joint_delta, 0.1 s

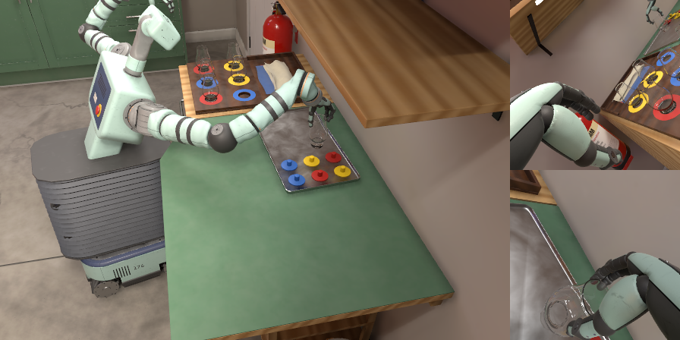R joints 97 86 -38 67 118 -96 25, 688 -461 105, 0 0 -100, 99 17 0, 54, tips 13 5 105, 18 71 105, 3 72 105. L joints 145 143 -70 117 163 -89 9, 396 387 222, 34 -25 -91, -73 53 -42, 52, tips 13 -7 105, 18 -71 106, 4 -72 106. Torso joints 30. Base. Camera 3 -1502 943, 30 70 -65, 92 -40 0

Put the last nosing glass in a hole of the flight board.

R500500500500500500500493t500504500i500496500m500496500 L500500500500500500500501t500500500i500500500m500500500 B500500500
